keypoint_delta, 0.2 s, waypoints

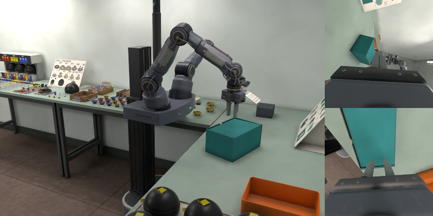R 346 476 1383, -1 100 0, 67 1 -74, 28. L 515 457 1779, 13 22 -97, 13 -97 -20, 0. Base. Camera 1475, 0 30 95, 100 1 0

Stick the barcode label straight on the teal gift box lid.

L478499452494495498492504499 B500500500
